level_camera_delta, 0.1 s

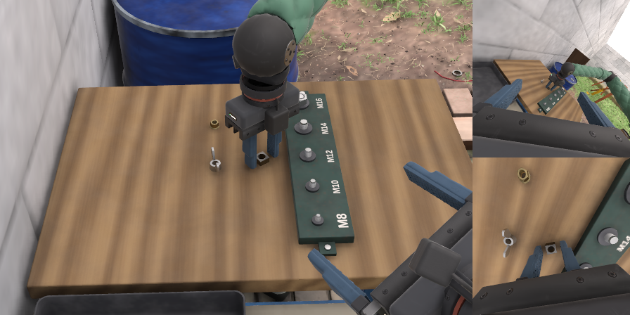R 32 710 783, 0 100 0, 81 0 59, 35. L 116 440 396, -48 23 85, 75 -40 53, 110. Camera 1575, -1 68 74, 100 1 0

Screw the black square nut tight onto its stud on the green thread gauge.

R500500499500500500465 L500500500500500500500
